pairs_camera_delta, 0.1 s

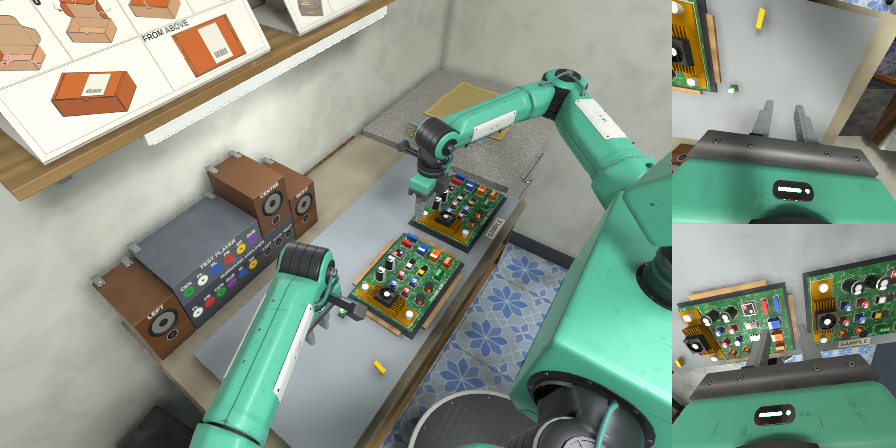R 224 -42 992, 4 68 73, 62 -59 52, 40. L -38 209 765, 5 68 73, -62 59 -51, 31. Base. Camera 867, -4 -68 -73

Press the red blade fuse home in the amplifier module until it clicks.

R: position x=+9 y=-27 z=-19 rotation rx=+0.0 ry=+0.1 rz=-0.2 | L: position x=+0 y=+0 z=+0 | base forward=+0 left=+0 turn_left=+0.0
